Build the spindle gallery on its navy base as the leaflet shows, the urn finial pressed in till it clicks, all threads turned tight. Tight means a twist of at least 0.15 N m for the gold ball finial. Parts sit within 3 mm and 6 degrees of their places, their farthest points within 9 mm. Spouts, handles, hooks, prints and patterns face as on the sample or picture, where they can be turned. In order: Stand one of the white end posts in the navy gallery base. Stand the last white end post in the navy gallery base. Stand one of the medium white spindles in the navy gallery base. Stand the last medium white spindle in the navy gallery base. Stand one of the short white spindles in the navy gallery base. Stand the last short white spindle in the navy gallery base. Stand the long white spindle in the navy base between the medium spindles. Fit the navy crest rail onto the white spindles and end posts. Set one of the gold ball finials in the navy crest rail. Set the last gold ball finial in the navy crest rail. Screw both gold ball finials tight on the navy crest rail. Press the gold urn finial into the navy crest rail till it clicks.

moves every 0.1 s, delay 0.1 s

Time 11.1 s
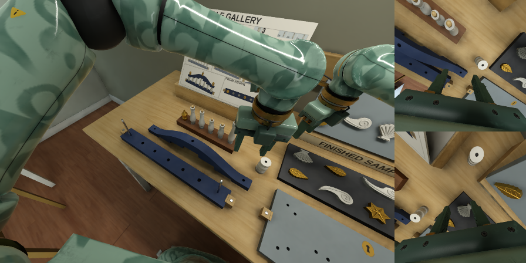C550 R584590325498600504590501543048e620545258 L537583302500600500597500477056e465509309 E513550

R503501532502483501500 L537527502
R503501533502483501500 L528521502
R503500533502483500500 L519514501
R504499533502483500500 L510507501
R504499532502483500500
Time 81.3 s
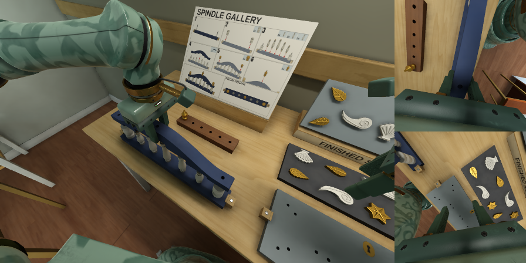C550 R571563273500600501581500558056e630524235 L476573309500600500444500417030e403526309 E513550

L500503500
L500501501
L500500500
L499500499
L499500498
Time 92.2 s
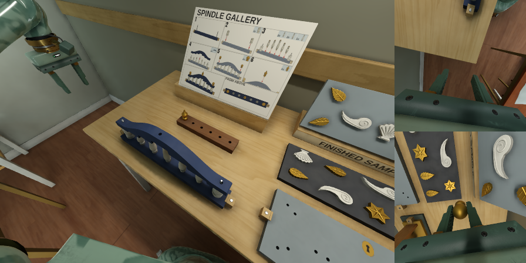C550 R664572273501600500545500589029e635536209 L392573365500600500444500417054e382536295 E513550

R461466516500484501500
R461466516500483501500e499486516 Le500500501
R462466517500483501500e498480517 Le500501500
R464468515500485500500e497477517 Le500501500
R467472513499486500500e494472513
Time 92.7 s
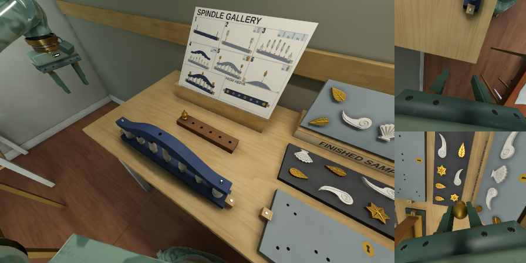C550 R644554282500600501516499599029e634529216 L392573364500600500444500417054e382536295 E513550

R475478510500489501500e494472507
R484484506500493501500e495479503
R493492503e497489502
hold
L500500500
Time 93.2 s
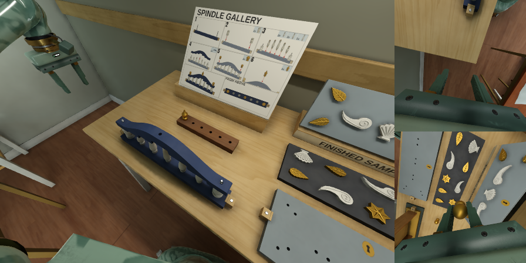C550 R632543286500600500499500600029e632518220 L392573364500600500444500417054e382536295 E513550

hold
L501499499
L508499494
L516500489
L525500483
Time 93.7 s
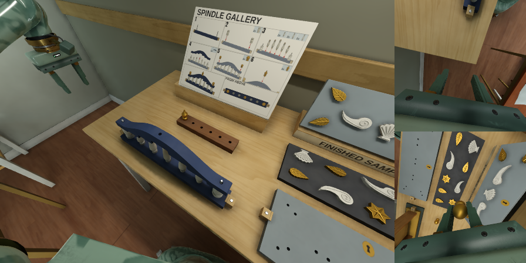C550 R632543287500600500499500600029e632518220 L393572364500600500443500418054e381536294 E513550

L530499479
L526499482
L519500487
L510500493
hold
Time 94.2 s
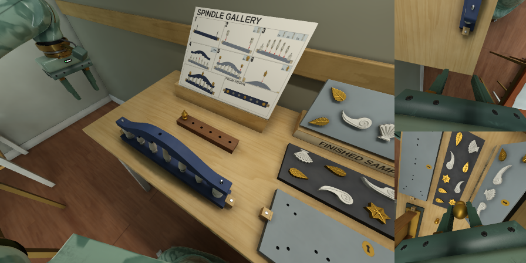C550 R632543287500600500499500600029e632518220 L406573355500600501444500417054e378536290 E513550

R499499499
hold
B500499499
B499495492
B496488479
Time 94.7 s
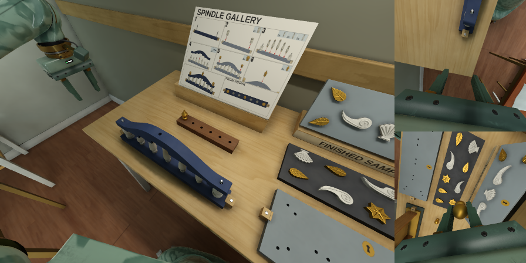C550 R632543286500600500499500600029e632517220 L407573355500600500444500417054e378536290 E513550

B493479463
B490471449
B487465439
B486461433
B485460430
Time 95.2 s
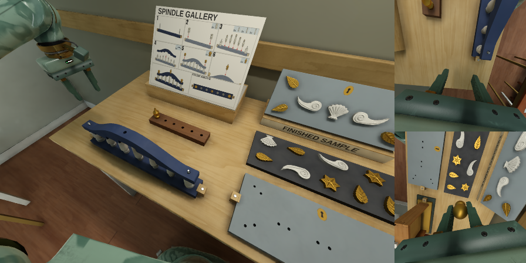C550 R632543286500600500499500600029e632517220 L407573355500600500443500418054e378536290 E513550

B485460431
B486463435
R499499499 B488467443
B491474454
B494482468
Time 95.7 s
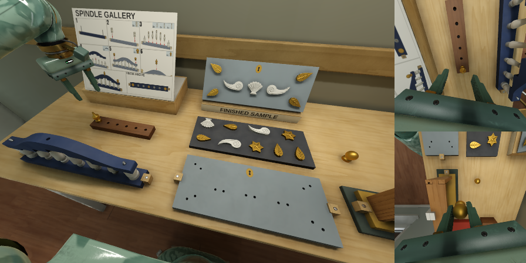C550 R632544287499600500499500600029e631518220 L407572355500600500444500417054e377536290 E513550

B497491483
B500494491
B502490485
B503481469
B504471453
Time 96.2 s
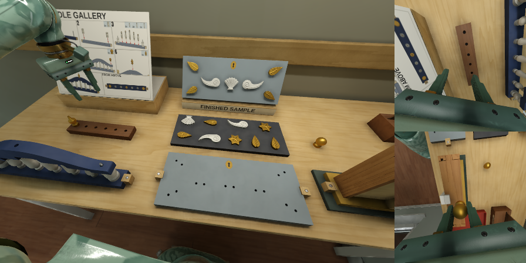C550 R632543286500600500499500600029e633517220 L407573355501600500444500417054e379536290 E513550

B504464442
B504459435
B504457431
B504457431
B504460435
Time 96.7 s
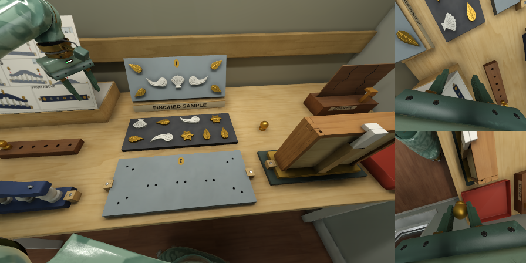C550 R632543286500600500499500600029e632518220 L407573355500600500443500417054e378536290 E513550

B504465443
B504472454
B503481468
B501491485
hold
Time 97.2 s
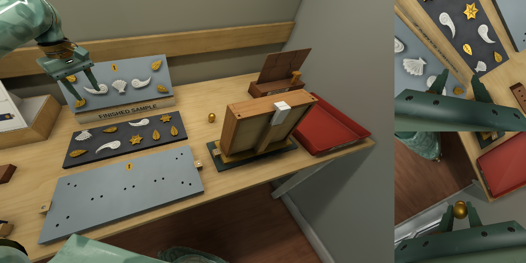C550 R632544287499600500499500600029e631518220 L406572355500600500444500417054e377536290 E513550

hold
hold
hold
L501499499
hold
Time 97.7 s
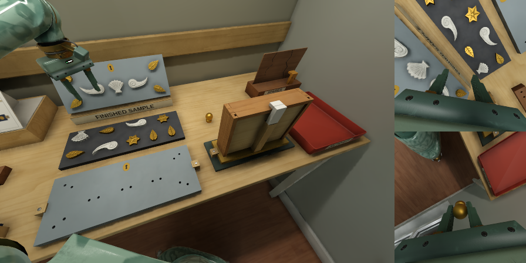C550 R632543286500600500499500600029e632518220 L407572355500600500444500417054e378536290 E513550

hold
hold
L509501500
L519504501
L531508502
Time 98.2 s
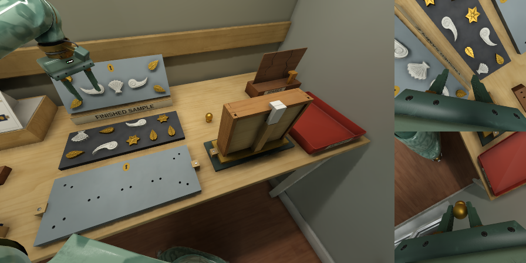C550 R632543286500600500499500600029e632518220 L408573355500600500444500417054e378536290 E513550

L540510503
L547511503
L550511503
L551512503
L551512503
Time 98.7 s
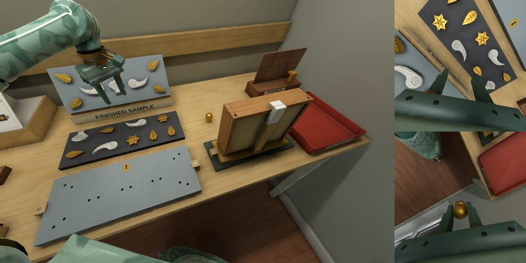C550 R632543286500600500499500600029e632518220 L430578356500600500444500417054e387538299 E513550

L551512504
L550511504
L550511503
L550512503
L550512504
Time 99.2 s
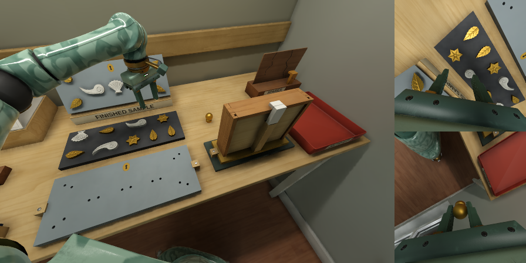C550 R632543286500600500499500600029e632518220 L458585358500600500444500417054e404540311 E513550

L551512504
L551512504
L550511504
L550511504
L550511504
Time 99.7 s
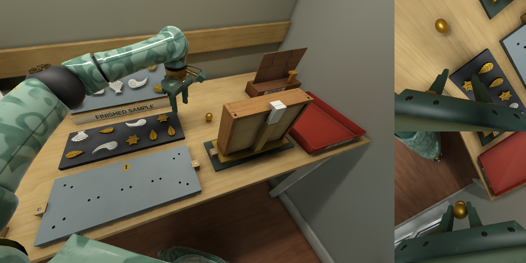C550 R632543286500600500499500600029e632518220 L486592360500600499444499417054e427543318 E513550

L548511504
L543509503
L532507503
L521504502
L510501501
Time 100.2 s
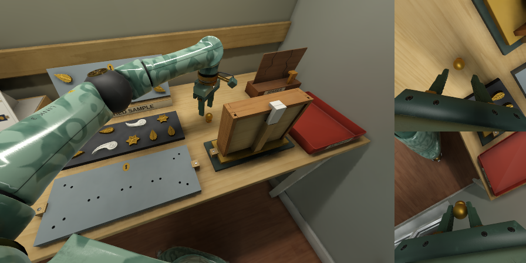C550 R632543286500600500499500600029e632518220 L510598361500600499444499417054e452546317 E513550

hold
hold
hold
hold
L500506498
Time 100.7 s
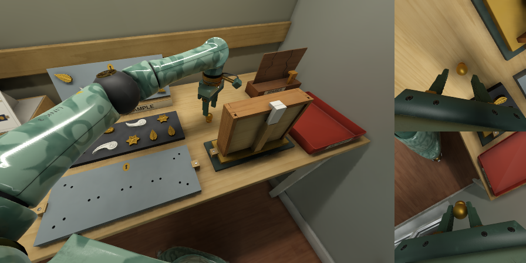C550 R632543286500600500499500600029e632518220 L513598362500600500444500417054e455546317 E513550

L500513496
L500519496
L500521498
L500518499
L500513499
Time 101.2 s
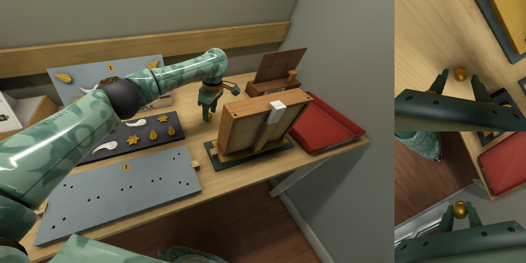C550 R632543286500600500499500600029e632518220 L513606360500600500444500417054e455550316 E513550

L500506499501500500500
hold
hold
L500499500500500500460
L500500500500500500460
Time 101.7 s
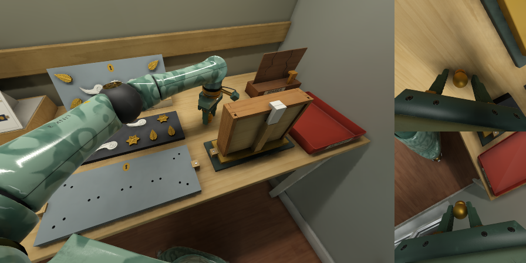C550 R632543286500600500499500600029e632518220 L513610360500600500444500417054e455552316 E513550

L500499499500500500460
L500499499500500500490
L499498500500500500490
L500491500500500500490
L500481499500499500500
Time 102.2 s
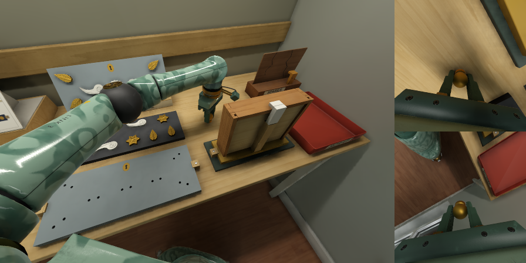C550 R632543286500600500499500600029e632518220 L513609360500600500444500417029e455552316 E513550

L499471499500496500500
L499465499500495500500
L500469500500495500500
L500478500500496500500
L500488499
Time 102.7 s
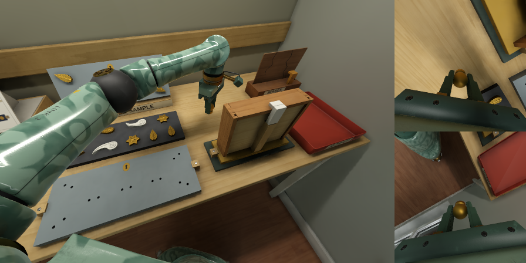C550 R632543286500600500499500600029e632518220 L513595360500600501449501414029e454545317 E513550

hold
hold
hold
B499502503
B496509510
B491518521
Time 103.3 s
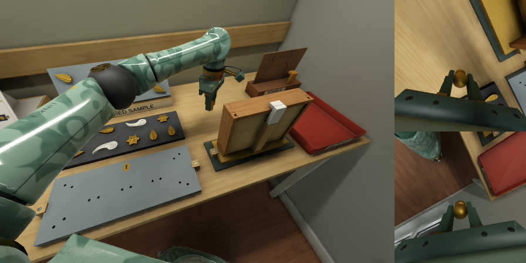C550 R632544286499600500499500600029e631518220 L513592360500600501450500413029e454543317 E513550

B487527533
B483534543
B479541550
B475546556
B473549560
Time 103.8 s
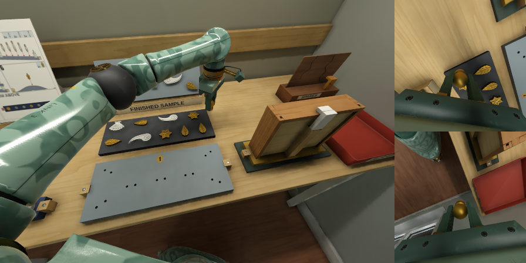C550 R632544286499600500499500600029e631517220 L513593360500600500450500413029e454543317 E513550

B473551563
B473551563
B474549561
B476545556
B479540550
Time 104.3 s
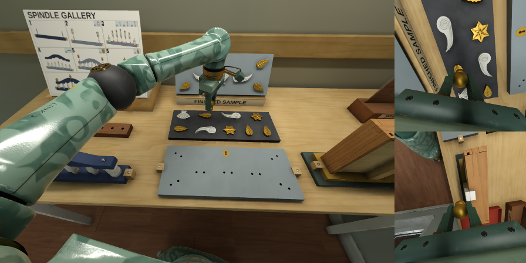C550 R632543286500600499499501600029e632517220 L513593360500600500450500413029e454543317 E513550

B483534541
B487526532
B492517521
B496508510
hold
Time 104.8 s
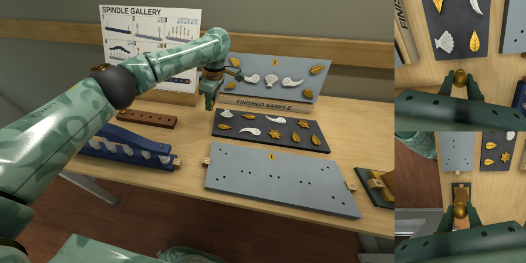C550 R632543286500600500499500600029e633518220 L513592360500600501450501413029e455543317 E513550

hold
hold
hold
hold
hold
